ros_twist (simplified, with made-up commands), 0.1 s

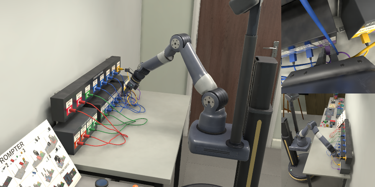R 639 -250 54, 57 1 -82, 1 -100 0, 16. Base. Camera 92 1609 758, 21 -92 -34, -97 -24 3

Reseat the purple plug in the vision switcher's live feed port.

twist: {linear: {x: -0.020, y: 0.000, z: 0.000}, angular: {x: 0.00, y: 0.00, z: 0.00}}
gripper: {position: 0.000}
cmd_vel: {linear: {x: 0.000, y: 0.000}, angular: {z: 0.00}}
